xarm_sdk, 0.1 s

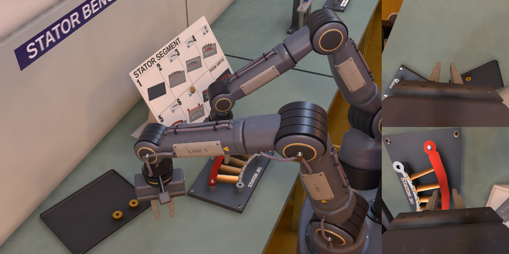R 440 41 56, 3 1 -100, 100 0 3, 34. L 441 362 150, 0 0 -100, 82 57 0, 24. Base. Camera -8 985 1039, 38 -67 -64, -89 -45 -6
right.set_servo_cartesian([439.7, 40.9, 56.3, 178.4, -0.6, 90.0])
right.set_gripper_position(264)
left.set_servo_cartesian([441.1, 362.3, 150.1, -179.8, 0.0, 124.4])
left.set_gripper_position(182)
base.move(0.0, 0.0, 0.0)

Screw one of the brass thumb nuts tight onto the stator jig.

right.set_servo_cartesian([439.2, 40.1, 66.7, 178.3, -0.6, 90.0])
left.set_servo_cartesian([448.8, 361.3, 148.1, -179.8, 0.0, 125.4])
left.set_gripper_position(321)
base.move(0.0, 0.1, 0.0)
